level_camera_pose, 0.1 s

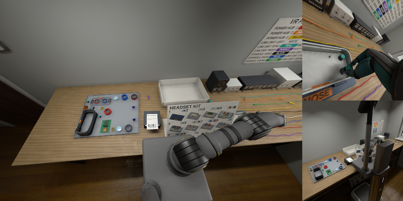R 726 700 321, 0 100 0, 66 0 75, 3, tips 13 27 104, 13 49 106, 5 37 53. Base. Head -5 55. Camera 1538, 0 82 57, 100 0 0
R682675330500600500566500575003t500500500i500500500m500500500 B500500500 E500500

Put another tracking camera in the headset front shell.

R681676330500600500566500575000t501514495i503485494
